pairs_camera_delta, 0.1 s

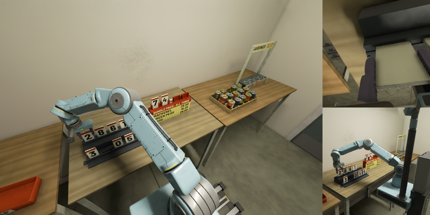R -442 163 695, 2 78 62, 88 -32 36, 50. Base. Camera 1520, 0 -75 -66

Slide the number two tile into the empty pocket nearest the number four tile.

position x=+0 y=-25 z=-19 grip=-10 | base forward=+0 left=+0 turn_left=+0.0
